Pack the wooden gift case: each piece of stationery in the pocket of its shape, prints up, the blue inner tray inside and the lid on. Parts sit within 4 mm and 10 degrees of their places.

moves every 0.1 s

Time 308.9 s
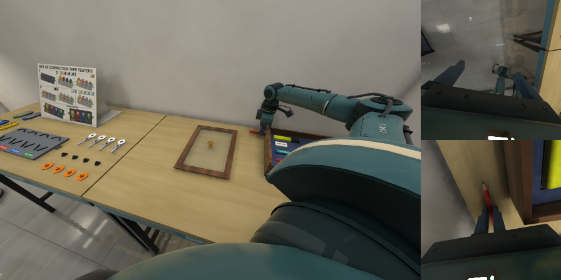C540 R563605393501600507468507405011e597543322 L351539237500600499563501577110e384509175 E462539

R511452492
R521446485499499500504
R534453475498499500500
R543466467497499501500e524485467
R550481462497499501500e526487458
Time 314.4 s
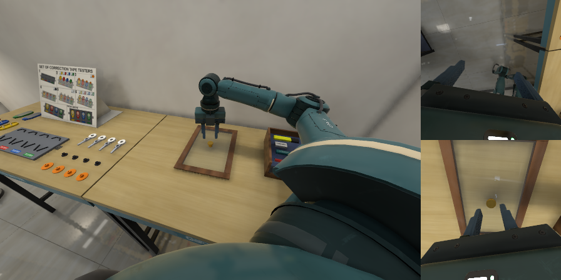C540 R498594368499600501600501501040e569550341 L351539237500600499563501577110e384509175 E462539

R501529501
R500524500
R500515499
R500507500500500500479
hold
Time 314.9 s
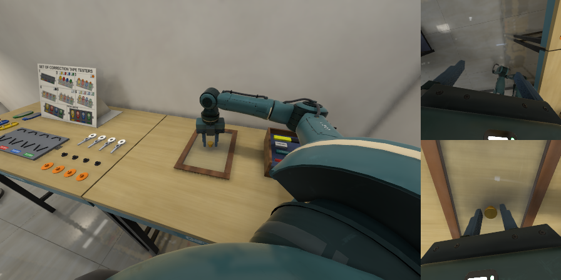C540 R498604368499600501600501501039e569553340 L351539237500600499563501577110e384509175 E462539

hold
hold
R500497500
R502485499500501500492
R504470499
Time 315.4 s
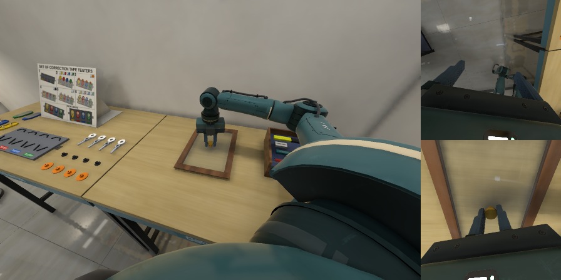C540 R499602368500600501600500500025e569553340 L351539237500600499563501577110e384509175 E462539

R512460497500505500500
R521457495500511500500
R531462492500517500500
R537470490500522500500
R540479489500524499500
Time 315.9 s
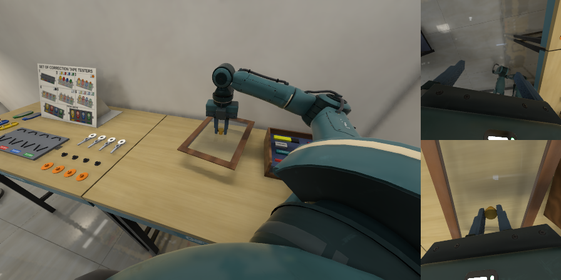C540 R511583365499600501597501477025e580546336 L351539237500600499563501577110e384509175 E462539

R541484489500525499500
R543489489500525499500
R544492489499526500500
R543495489499525500500
R543496489500525499500
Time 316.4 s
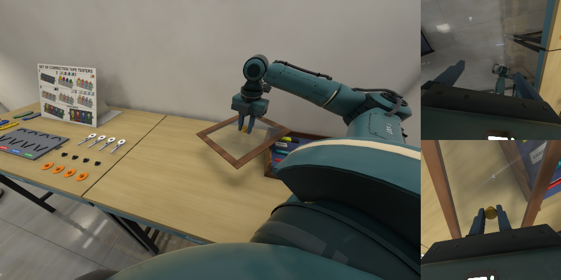C540 R534578359500600501577500436025e597540322 L351539237500600499563501577110e384509175 E462539

R544498489500525499500
R543499488499525499500
R544500488499525499500e523490463
R543500489500525499500e520492463
R544500489500525500500e518493461
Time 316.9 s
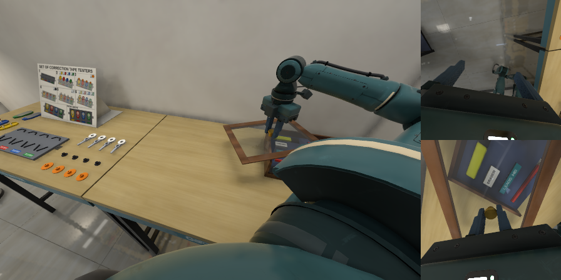C540 R557578353501600500539499408025e611534302 L351539237500600499563501577110e384509175 E462539

R544501488500525500500
R545501488499523500500
R547501488499521499500
R549501487499516499500
R547502488500509499500e506498466
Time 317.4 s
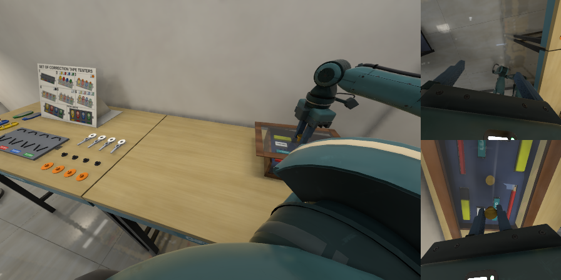C540 R581579347501600498501498400025e617530282 L351539237500600499563501577110e384509175 E462539

R536504491500504500500
R524505494
R512503497
hold
R500499500
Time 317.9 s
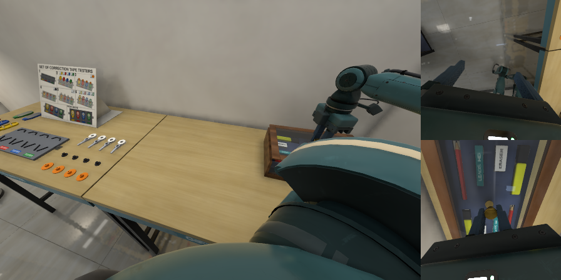C540 R593582344501600498497498400025e618530274 L351539237500600499563501577110e384509175 E462539

hold
hold
R500502500
R500504500
R500505500
R500504500
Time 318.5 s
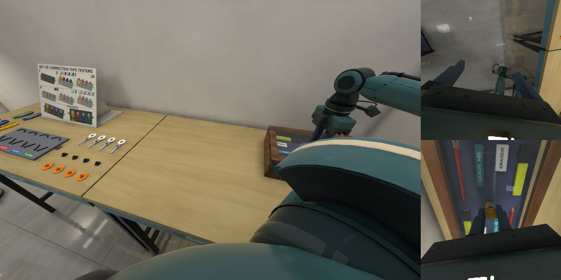C540 R593584344501600498497498400025e618530274 L351539237500600499563501577110e384509175 E462539

R499503502
R498502504
R498502503501500501500
R499503501
R500504499502500501500
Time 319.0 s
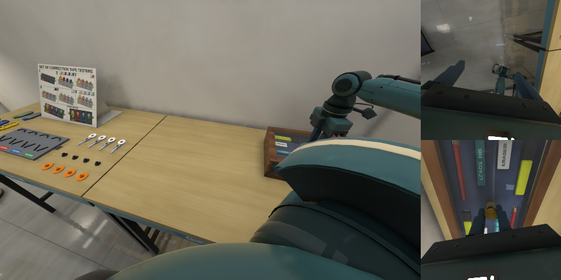C540 R592585345500600499497499400025e618531275 L351539237500600499563501577110e384509175 E462539

R501505499502500501500
hold
hold
hold
R500499500
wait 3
R500500500500500500510
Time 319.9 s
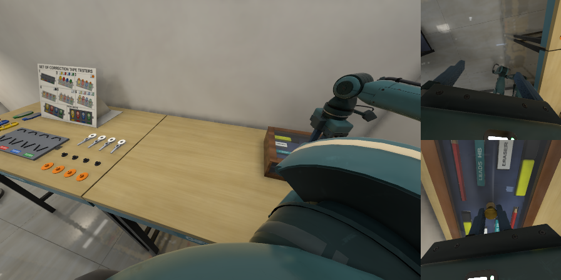C540 R592586345499600501497501400025e618531274 L351539237500600499563501577110e384509175 E462539

R500500500500500500506
hold
hold
R500495500
R500480499
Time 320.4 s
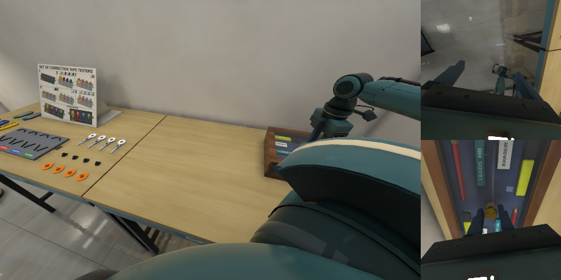C540 R592586345499600501497501400031e618531274 L351539237500600499563501577110e384509175 E462539

R501466497500502500500
R503457492500507500500
R508460481500512500539e500496483
R515474464500514500500e499498464
R519487455499513500500e498501453
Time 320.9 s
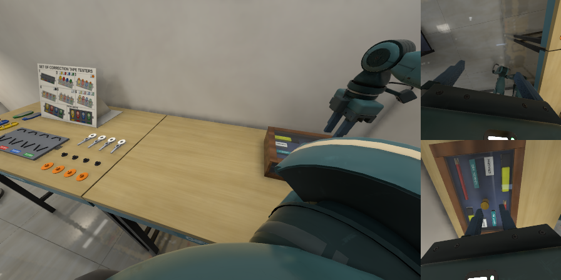C540 R596568337499600501483501402040e618528265 L351539237500600499563501577110e384509175 E462539

R516493461499508500500
R510496475
R505498489500501500500
hold
hold
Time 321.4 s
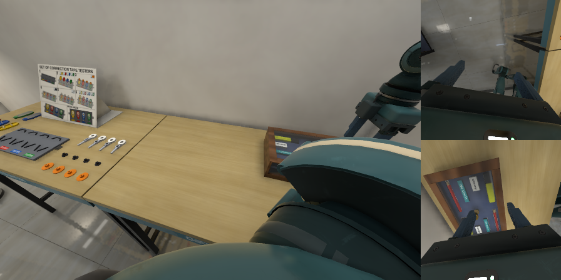C540 R601566325499600501475501403070e616529253 L351539237500600499563501577110e384509175 E462539

hold
hold
hold
hold
hold
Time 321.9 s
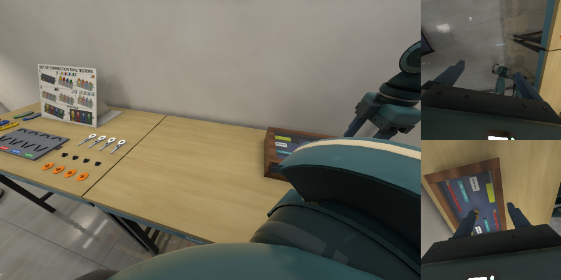C540 R601566325499600501475501403070e616529253 L351539237500600499563501577110e384509175 E462539

hold
hold
hold
hold
hold
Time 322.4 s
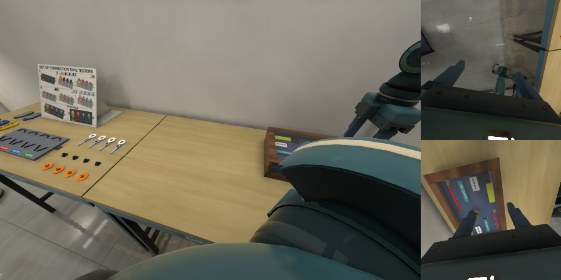C540 R601566325499600501475501403070e616529253 L351539237500600499563501577110e384509175 E462539

done
